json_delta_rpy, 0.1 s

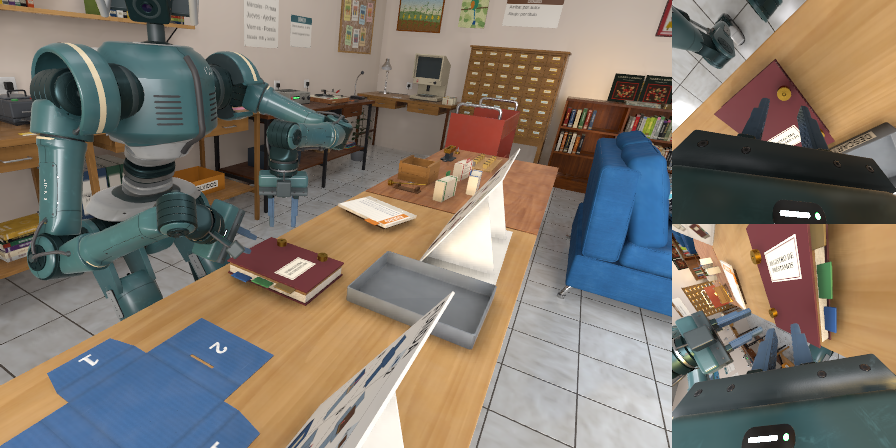R 368 -83 101, 0 82 -57, -2 -57 -82, 20. L 355 58 101, 0 1 -100, 78 62 1, 41. Base. Camera 893 -672 493, -43 81 -40, 86 50 8

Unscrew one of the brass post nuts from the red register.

{"right": {"position": {"x": 0.4, "y": 2.5, "z": -4.0}}, "left": {"position": {"x": -0.7, "y": 0.2, "z": -5.5}, "rotation": {"roll": 0.0, "pitch": 0.0, "yaw": -1.2}, "grip": 0.32}}
